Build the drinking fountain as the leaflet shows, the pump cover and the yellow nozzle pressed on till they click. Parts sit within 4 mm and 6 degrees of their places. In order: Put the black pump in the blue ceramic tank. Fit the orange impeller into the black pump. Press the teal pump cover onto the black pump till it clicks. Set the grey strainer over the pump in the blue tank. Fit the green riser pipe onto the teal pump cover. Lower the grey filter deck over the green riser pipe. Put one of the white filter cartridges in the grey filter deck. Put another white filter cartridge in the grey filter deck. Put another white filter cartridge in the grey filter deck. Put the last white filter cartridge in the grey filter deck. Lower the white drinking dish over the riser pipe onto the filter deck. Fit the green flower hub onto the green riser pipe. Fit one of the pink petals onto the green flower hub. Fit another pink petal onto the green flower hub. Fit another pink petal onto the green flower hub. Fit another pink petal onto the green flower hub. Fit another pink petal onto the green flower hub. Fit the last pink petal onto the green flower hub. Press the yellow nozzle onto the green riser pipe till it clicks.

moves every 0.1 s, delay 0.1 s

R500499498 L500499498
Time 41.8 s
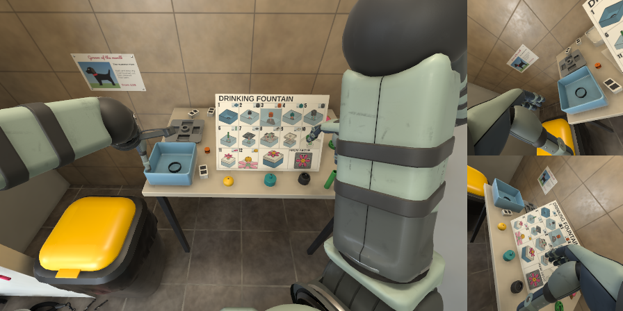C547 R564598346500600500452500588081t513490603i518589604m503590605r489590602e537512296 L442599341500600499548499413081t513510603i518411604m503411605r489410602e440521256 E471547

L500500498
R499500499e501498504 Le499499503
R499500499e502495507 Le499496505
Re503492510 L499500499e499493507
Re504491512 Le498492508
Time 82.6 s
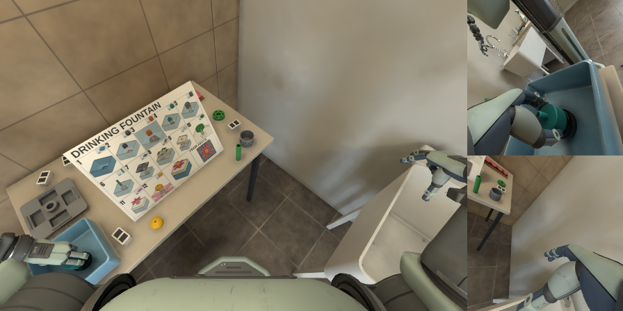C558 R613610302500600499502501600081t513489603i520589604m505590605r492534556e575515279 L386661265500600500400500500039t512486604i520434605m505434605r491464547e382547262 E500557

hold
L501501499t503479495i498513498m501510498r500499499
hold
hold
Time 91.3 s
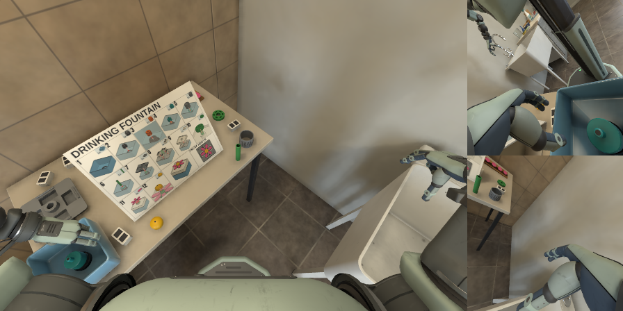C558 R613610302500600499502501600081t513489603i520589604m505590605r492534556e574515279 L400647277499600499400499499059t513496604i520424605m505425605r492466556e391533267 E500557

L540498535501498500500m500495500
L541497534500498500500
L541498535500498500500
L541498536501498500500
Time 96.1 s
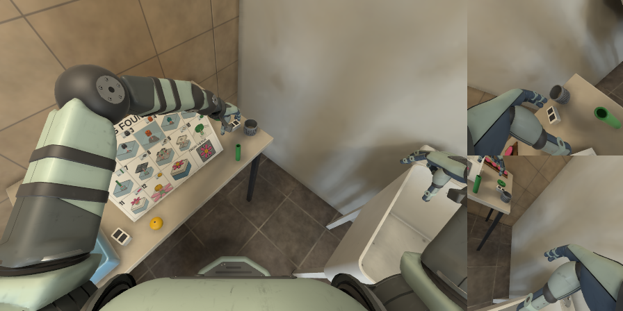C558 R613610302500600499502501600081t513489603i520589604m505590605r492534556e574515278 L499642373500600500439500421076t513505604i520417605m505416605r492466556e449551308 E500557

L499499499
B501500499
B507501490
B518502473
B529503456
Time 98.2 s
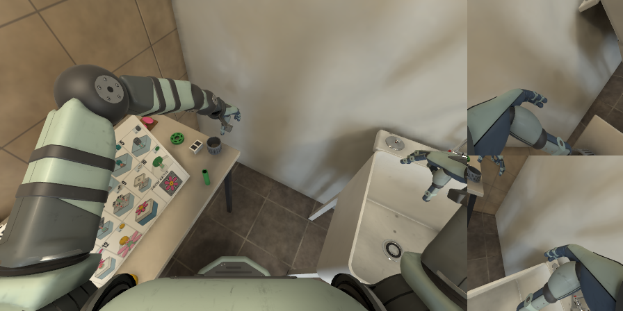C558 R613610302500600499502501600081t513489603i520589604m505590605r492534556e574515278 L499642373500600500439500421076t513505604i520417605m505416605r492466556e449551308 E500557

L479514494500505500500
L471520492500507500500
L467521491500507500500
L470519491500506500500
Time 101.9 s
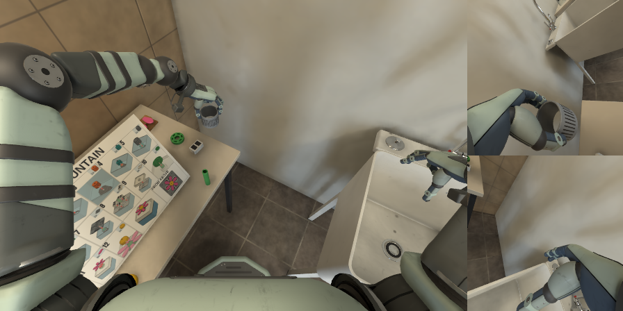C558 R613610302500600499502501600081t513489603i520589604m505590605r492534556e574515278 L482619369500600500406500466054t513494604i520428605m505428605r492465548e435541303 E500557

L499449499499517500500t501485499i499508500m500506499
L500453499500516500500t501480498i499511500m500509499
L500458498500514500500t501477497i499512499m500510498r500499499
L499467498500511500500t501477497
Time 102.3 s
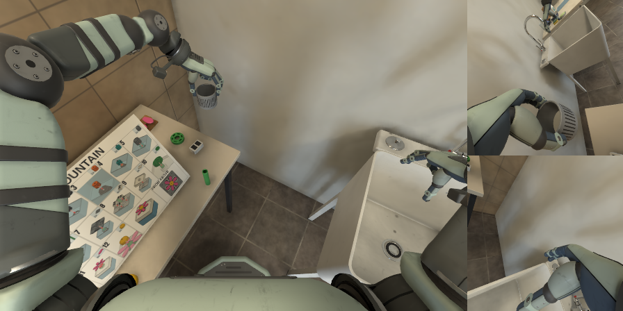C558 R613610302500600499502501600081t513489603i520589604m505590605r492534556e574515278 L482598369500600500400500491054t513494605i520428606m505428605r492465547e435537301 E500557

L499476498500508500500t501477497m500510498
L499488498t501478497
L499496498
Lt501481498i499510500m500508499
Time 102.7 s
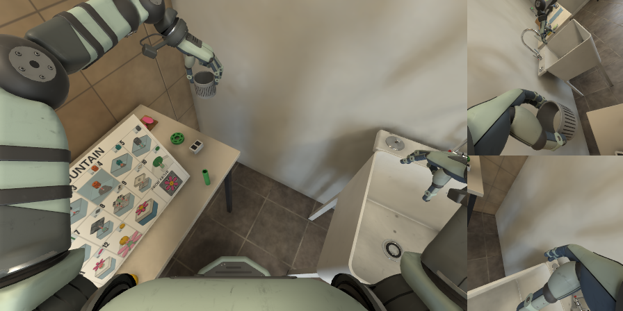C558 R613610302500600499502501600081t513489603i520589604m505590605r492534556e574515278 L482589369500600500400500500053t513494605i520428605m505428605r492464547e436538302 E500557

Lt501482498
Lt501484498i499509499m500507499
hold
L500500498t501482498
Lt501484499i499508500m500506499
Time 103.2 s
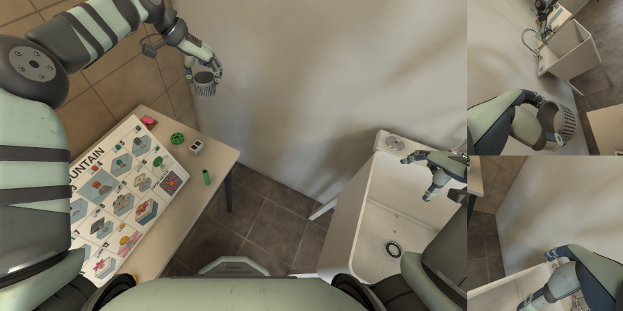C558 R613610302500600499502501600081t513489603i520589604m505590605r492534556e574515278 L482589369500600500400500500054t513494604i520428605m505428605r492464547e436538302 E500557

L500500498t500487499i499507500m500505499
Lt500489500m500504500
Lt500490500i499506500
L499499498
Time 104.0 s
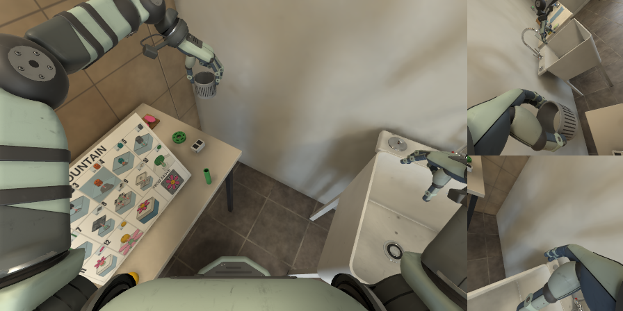C558 R613610301500600499502501600081t513489603i520589604m505590605r492534556e574515276 L482590368500600500400500500054t513494604i520428605m505428605r492464547e436538300 E500557

B461494558
Lt501479497i499512499m500510498 B462494558
Lt501477497 B467494550
Li499513499 B476496537
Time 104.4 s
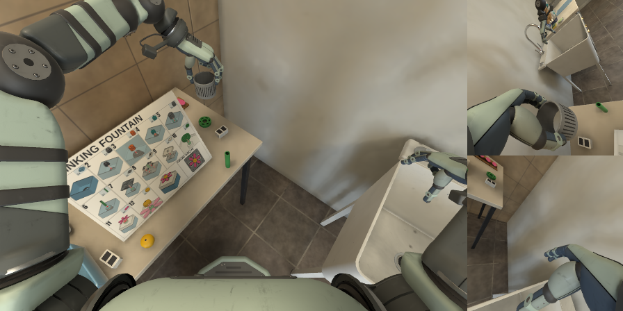C558 R613610302500600500502500600081t513489603i520589604m505590605r492534556e575515279 L482589369500600501400500500053t513494605i520428605m505428605r492464547e437537302 E500557

Lt501478497i499512499 B488498518
Lt501479497i499511499
Lt501480498m500509499
Lt501481498i499510500m500508499
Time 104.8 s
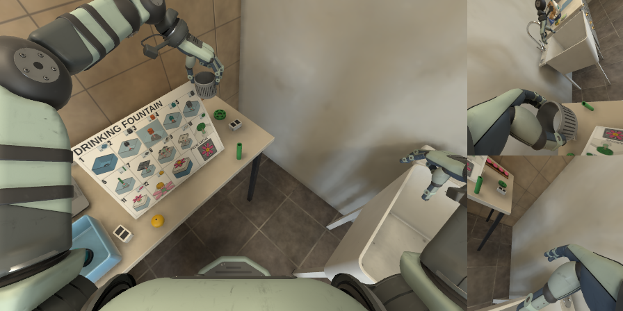C558 R613610303500600499502501600081t513489603i520589604m505590605r492534556e574515280 L482590370500600500400500500053t513494605i520428605m505428605r492464547e437539303 E500557

Lt501483499i499509500m500507499
Lt501484499
hold
Lt501481498i499510499m500508499
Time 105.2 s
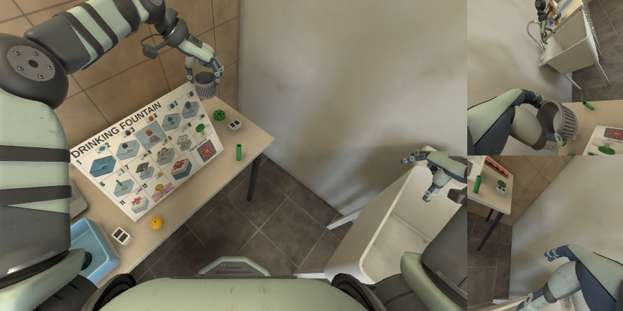C558 R613610302500600499502501600081t513489603i520589604m505590605r492534556e574515278 L482589369500600500400500500054t513494605i520428605m505428605r492464547e436538301 E500557

Lt501478497i499511499m500509498
hold
Lt501480498m500509499
L494501492t501482498i499510499m500508499
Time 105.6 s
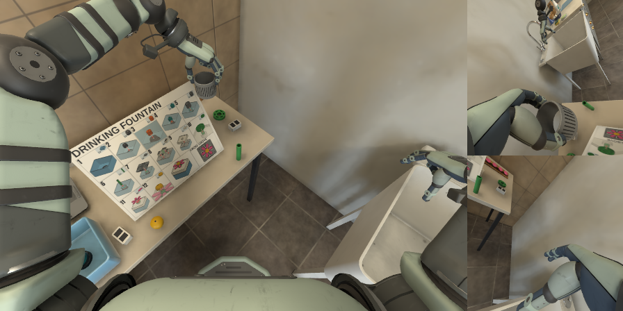C558 R613610302500600499502501600081t513489603i520589604m505590605r492534556e574515278 L482590369500600500400500500053t513494605i520428605m505428605r492464547e436538301 E500557

L486506484t501484499i499509500m501507500
L478511475t500485499m501506499
L472514468t500486499i499508500
L468516464t501484499i499509500m500507499
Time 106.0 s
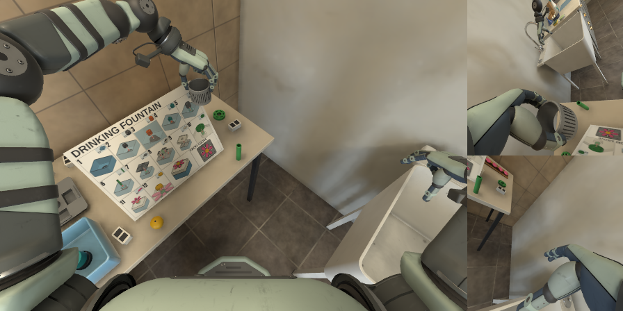C558 R613610302500600499502501600081t513489603i520589604m505590605r492534556e574515278 L477593363500600500400500500054t513494605i520427605m505427605r492464547e431532297 E500557

L465518462t501481498i499511499m500509499
L465519462t501480498
L466519462
L466518462t501481498i499510500m500508499
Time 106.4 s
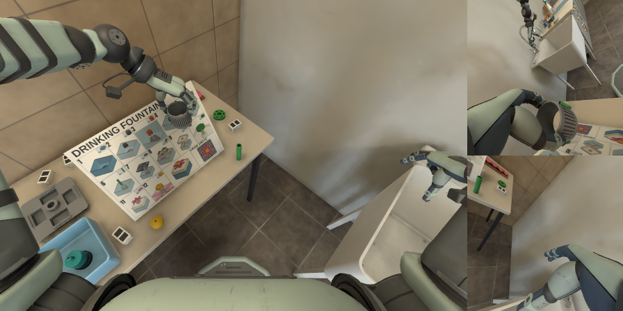C558 R613610302500600499502501600081t513489603i520589604m505590605r492534556e574515278 L462601348500600500400500500053t512494605i520428605m505428605r492464547e422523287 E500557

L466518462t501483499i499509500m500507499
L466518462
L466519462
L466519462t502480498i499511500m500508499
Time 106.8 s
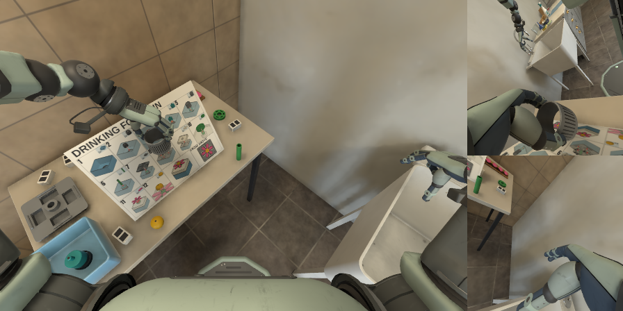C558 R613610302500600499502501600081t513489603i520589604m505590605r492534556e574515278 L447609331501600500400501500054t512494605i520428605m505428605r492464547e416519278 E500557

L466518462t502477497i499512499m500510498e486499485
L466518462
L466518462
L466519462500501501500t502478497m500509499
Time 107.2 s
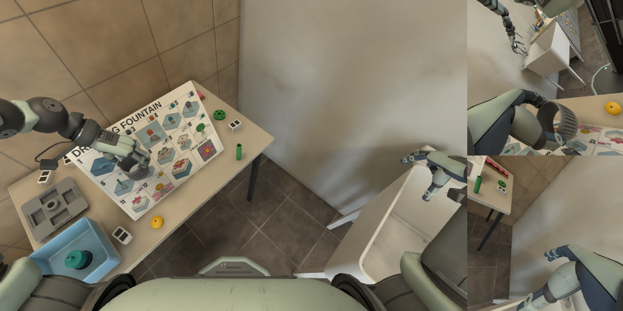C558 R613610302500600499502501600081t513489603i520589604m505590605r492534556e574515278 L432617315501600500400501500053t513494605i520428605m505428605r492464547e410518271 E500557

L466519463t501480498i499511500
L466518463t501481498i499510499m500508499
L466518462t501482498
L467519461
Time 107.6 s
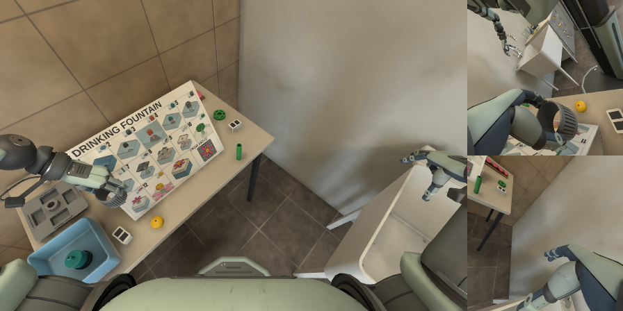C558 R613610302500600499502501600081t513489603i520589604m505590605r492534556e574515278 L417626299500600501400500501053t513494605i520428605m505428605r492464547e405519267 E500557

L467519461m500508499
L466518462t501484499i499509500m500507499
L466518462
L468518463499500501500t501485499i499508500m500506499
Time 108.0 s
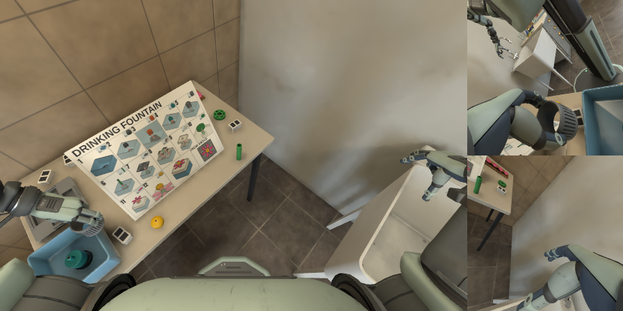C558 R613610302500600499502501600081t513489603i520589604m505590605r492534556e574515279 L402634283501600501400501501053t513494605i520428605m505428605r492464547e398524266 E500557

L470516466t501484499i499509500m500507499
L476513472t501482498i499510499m500508499
L483510479t501481498
L491505488
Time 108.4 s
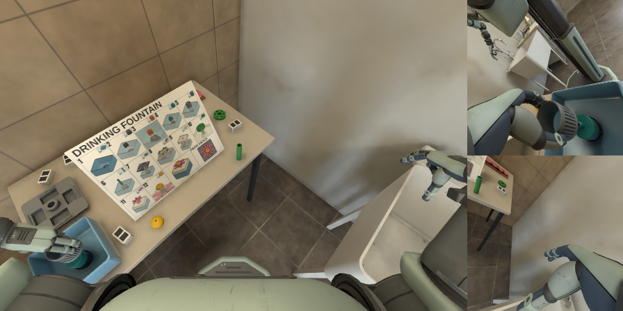C558 R613610302500600499502501600081t513489603i520589604m505590605r492534556e575515279 L389641269500600500400500500054t513494605i520428605m505428605r492464547e392531264 E500557

L497501495t501482498i499510500
Lt501483499i499509500m500507499
Lt501484499
hold
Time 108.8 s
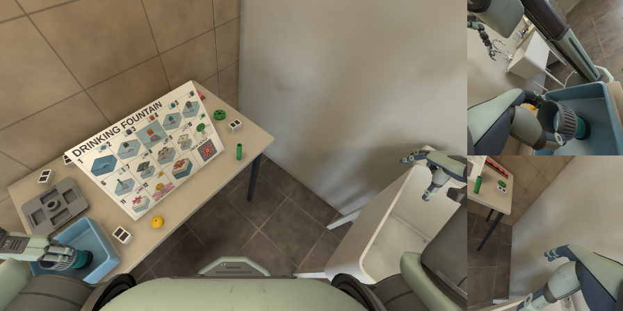C558 R613610302500600499502501600081t513489603i520589604m505590605r492534556e575515279 L386643266500600500400500500054t513494605i520428605m505428605r492464547e390533263 E500557

Lt501483498
Lt501482498i499510500m500508499
L501499500
hold
L501499500t501483498m500507499
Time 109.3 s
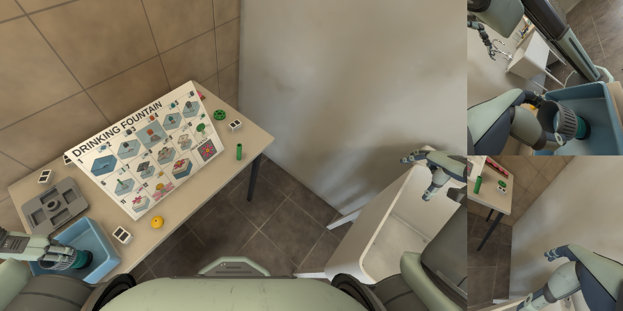C558 R613610302500600499502501600081t513489603i520589604m505590605r492534556e575515279 L386643266500600500400500500053t513494604i520428605m505428605r492464547e390533263 E500557

hold
hold
L502508500
L503518500t501484499i499509499e492513501
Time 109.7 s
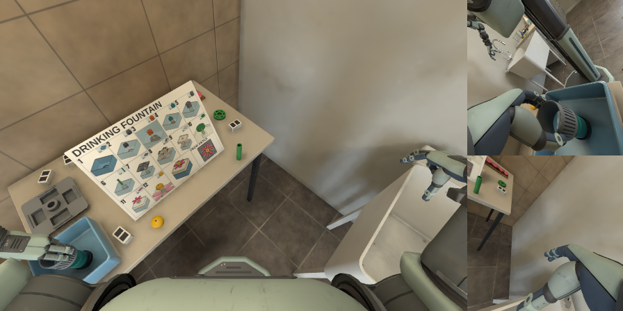C558 R613610302500600499502501600081t513489603i520589604m505590605r492534556e575515279 L386643266500600500400500500054t513494604i520428606m505428605r492464547e390533263 E500557

L502523500t501485499m500506499e490516501
L500523500500500501500t501486499i499508499e490518500
L500522499t501487500i499507500
L501520499t501488500m500505500
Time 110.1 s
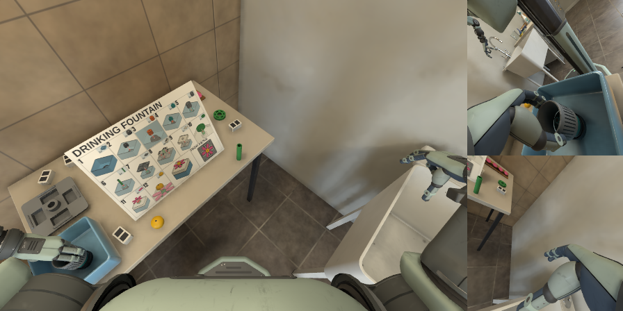C558 R613610302500600499502501600081t513489603i520589604m505590605r492534556e575515279 L387654267500600500400500501054t513494604i520428605m505428605r492464547e386540263 E500557

L501515499i499506500m500504500
L500510499t501485499i499508500m500505499
L501507499t501479497i499511499m500509498
L501505499t501477497i499512499m500510498
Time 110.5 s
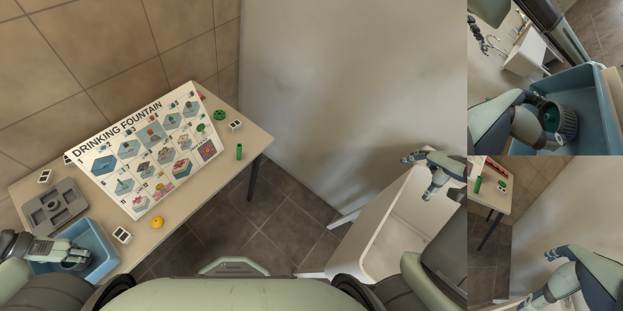C558 R613610302500600499502501600081t513489603i520589604m505590605r492534556e575515279 L387660267499600500400499500054t513494605i520428605m505428605r492464547e383546264 E500557

L501506499i499513499
L501506499t501480498i499511500m500509499
L501504499t500483498i499510499m500507499
Lt500485499i499508500m500506500
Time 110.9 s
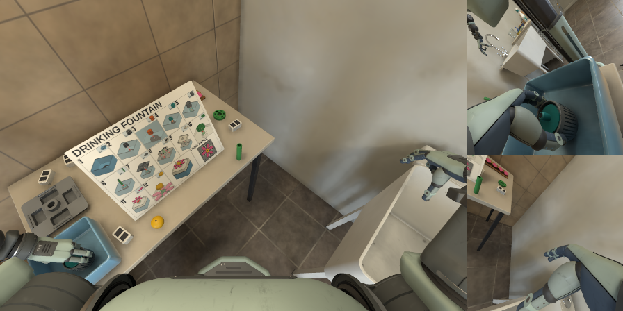C558 R613610302500600499502501600081t513489603i520589604m505590605r492534556e575515279 L387663267499600500400499501053t513494605i520428605m505428605r492464547e382548264 E500557

Lt500486499
Lt500487499i499507500m500505500
Lt500490500i499505500m500503500
Lt500497500i500502500m500501500
Lt500500501i500499500m500499500
Lt500501500
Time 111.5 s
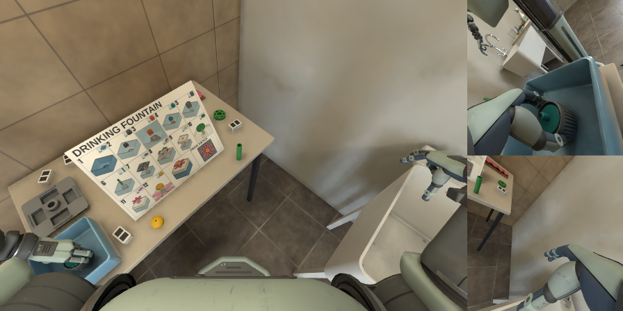C558 R613610302500600499502501600081t513489603i520589604m505590605r492534556e575515279 L387663267500600500400500501055t513495604i520428605m505428605r492464547e382549264 E500557

Li500499500m500499500
Li500499500m500499500
Lt500502500i500497500m500497500
Lt500506500i500493500m500493500r500501502
Lt500507500m500493500r500501504
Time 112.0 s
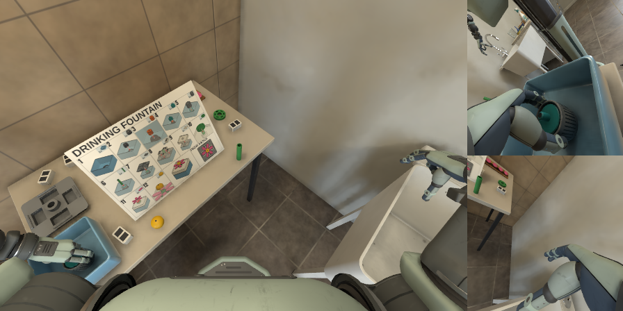C558 R613610302500600499502501600081t513489603i520589604m505590605r492534556e575515279 L387663267499600500400499501060t513498604i520425605m505425605r492464547e382549264 E500557

Lt500504500r500501504
L500497499r500501505
L500487499t500499500r500501504
L501475499r500501504
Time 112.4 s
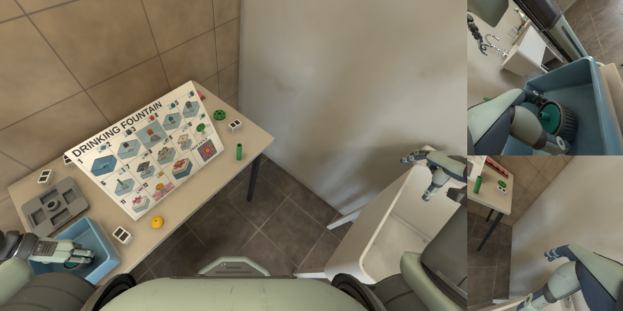C558 R613610302500600499502501600081t513489603i520589604m505590605r492534556e575515279 L387662267499600500400499500071t513503604i520420605m505420605r492465552e382549264 E500557

L504464502
L510458506500500499500
L522462515r500500501
L533472524500499500500
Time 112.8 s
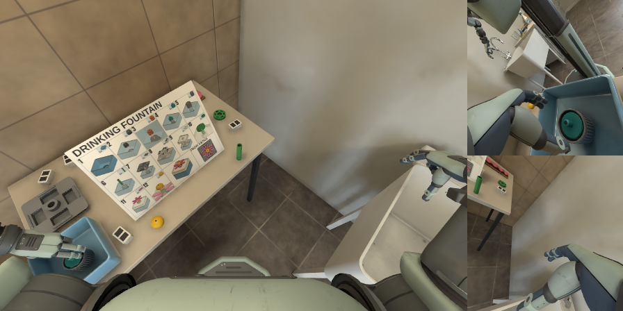C558 R613610302500600499502501600081t513489603i520589604m505590605r492534556e575515279 L390646269500600500400500500070t513502605i520420605m505419605r492466555e388536265 E500557

L539484529500498500500e517481505
L542493531500498499500e512489506
L542496532e510494509
L542497532500498500500
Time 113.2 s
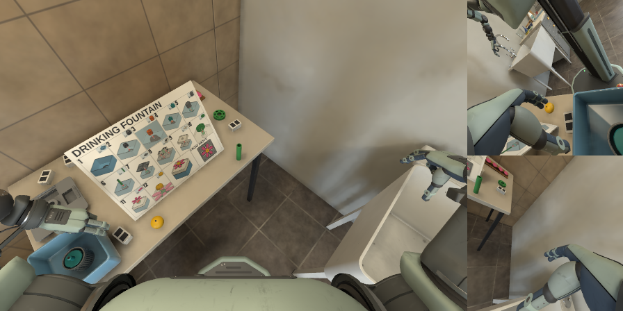C558 R613610302500600499502501600081t513489603i520589604m505590605r492534556e574515279 L407640282500600500400500498070t513502605i520420605m505419605r492466555e396527267 E500557

L543497532
L543497532501498500500
L543496532501498499500
L542496531501498499500
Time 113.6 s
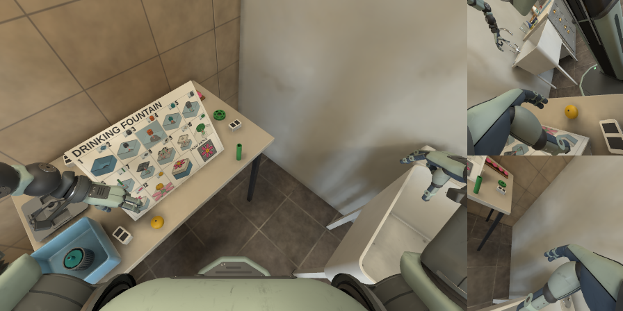C558 R613610302500600499502501600081t513489603i520589604m505590605r492534556e574515279 L426639296499600500400499496070t513502605i520420605m505419605r492466555e402526273 E500557

L542497532501497500500
L542497532500496500500
L543496532500494499500
L542496531501492499500
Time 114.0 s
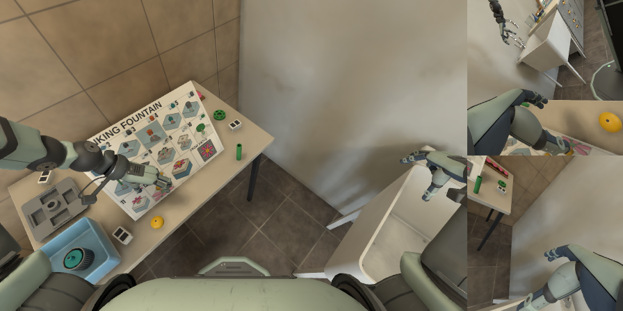C558 R613610302500600499502501600081t513489603i520589604m505590605r492534556e574515278 L445638310499600499400499491070t513502605i520420605m505419605r492466555e408527281 E500557

L542497531501489499500
L542497531501487499500
L542496531500487500500
L542496531500486500500
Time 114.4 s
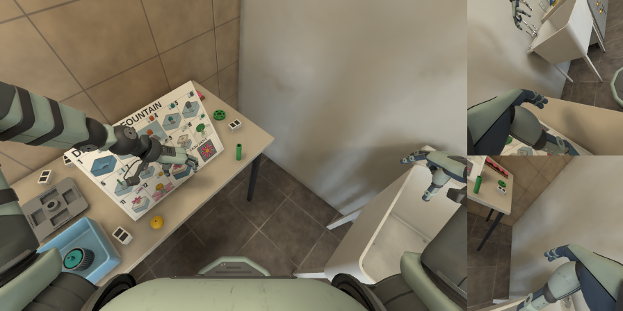C558 R613610302500600499502501600081t513489603i520589604m505590605r492534556e574515278 L464637324500600500403500474070t513502605i520420605m505419605r492466555e417529289 E500557

L543496532501485499500
L542496532501485499500
L541496531500486500500
L541497531500486500500
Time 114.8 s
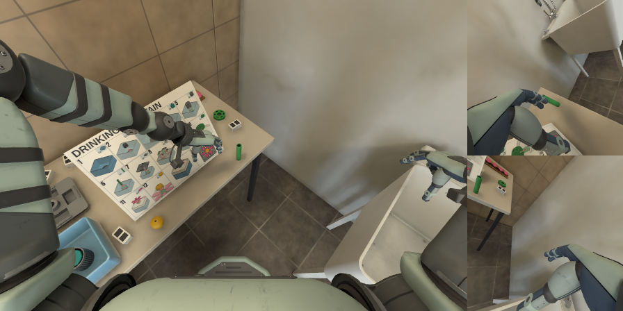C558 R613610302500600499502501600081t513489603i520589604m505590605r492534556e574515278 L483636338500600500411500454070t513502605i520420605m505419605r492466555e431531296 E500557

L542498531501485499500
L541501530501486499500
L536509527501488500500
L528517521500490500500
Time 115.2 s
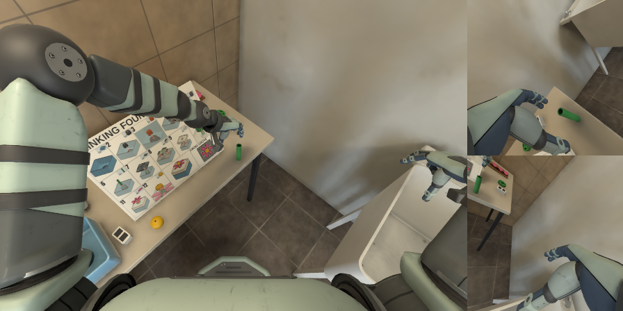C558 R613610302500600499502501600081t513489603i520589604m505590605r492534556e574515278 L501636352500600500423500436070t513502605i520420605m505419605r492466555e447535301 E500557

L516521512500494499500
L505521504
L499512500501499500500
L498503498
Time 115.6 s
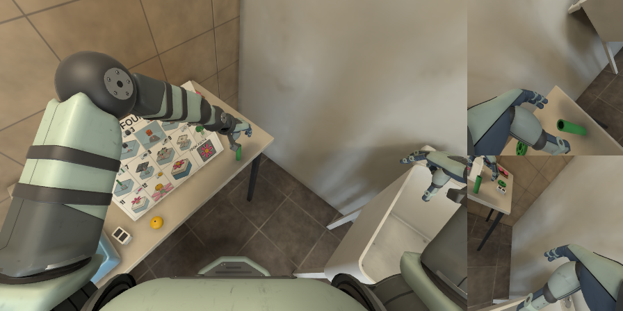C558 R613610302500600499502501600081t513489603i520589604m505590605r492534556e574515278 L508645357500600499428500430070t513502605i520420605m505419605r492466556e455545305 E500557

hold
hold
hold
hold
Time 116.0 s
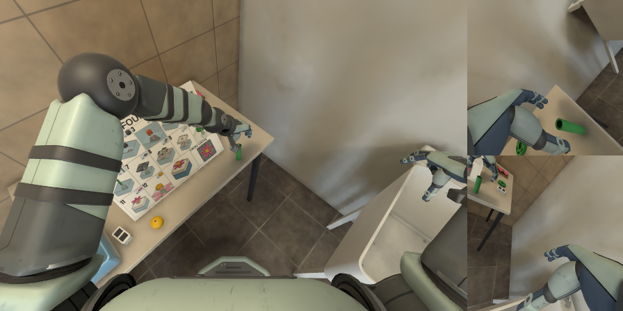C558 R613610302500600499502501600081t513489603i520589604m505590605r492534556e574515278 L508645357500600500429500430070t513502605i520420605m505419605r492466555e455545305 E500557

L497499499
L497499499
hold
hold
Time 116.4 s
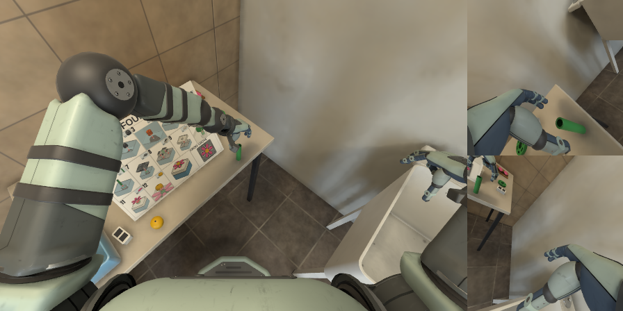C558 R613610302500600499502501600081t513489603i520589604m505590605r492534556e574515278 L507645357500600500429500430070t513502605i520420605m505419605r492466555e455545305 E500557

L498508499501500501500t500498500i500502500m500502500
L497518499501500502500t500495500i500506500m500505500
L497524499t500492500i500509500m500508500
L498525500500500501500t500490500i500511500m500510500
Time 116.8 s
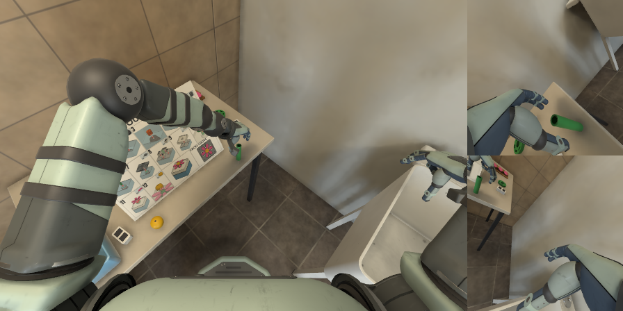C558 R613610302500600499502501600081t513489603i520589604m505590605r492534556e574515278 L507651357498600501429499430064t513499605i520423605m505422605r492466556e456548306 E500557

L499526499t500490500i500505500m500505500
L499526499t500496500i500505500m500505500
L499522499t500496500m500504500
L499517499m500502500
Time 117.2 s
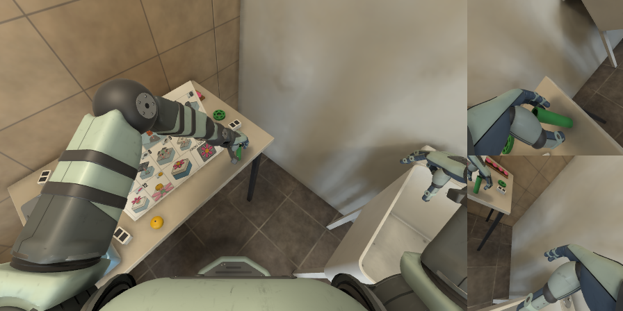C558 R613610302500600499502501600081t513489603i520589604m505590605r492534556e574515278 L506662357497600500429498430047t513490605i520432605m505430605r492466556e458557308 E500557

L499509499t500490499i499505500m500505499r500500498
Lt500499500i500501500m500501500r499500500
Lr500500501
Li500498500r500500501
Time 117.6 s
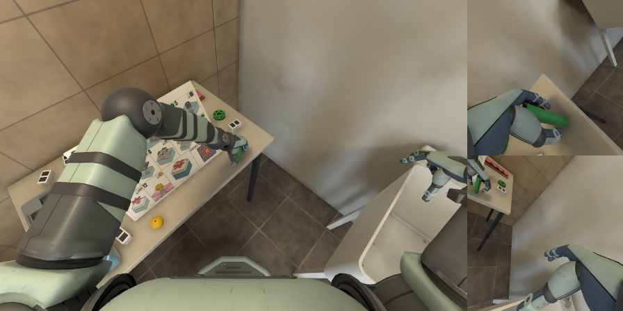C558 R613610302500600499502501600081t513489603i520589604m505590605r492534556e574515278 L506666357497600501429499430038t513485604i520435605m505434605r491466555e459561309 E500557

Lt500499500i500502500m500502500
Lt500494500i500506500m500506500
Lt500491500i500509500m500509500
Lt500489500i500511500m500510500
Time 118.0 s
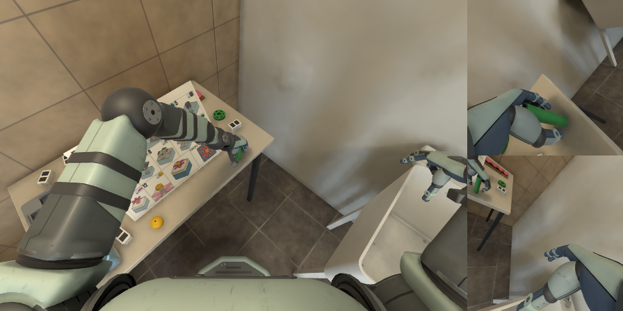C558 R613610302500600499502501600081t513489603i520589604m505590605r492534556e574515278 L506666357497600501429499430034t513484605i520438605m505437605r492466556e458561309 E500557

Lt500489500i500511500m500511500
Lt500496500i500502500m500504500
Lt500495498i500503499m500504499r500500499
Lt501488496i499506498m500505498r500500497
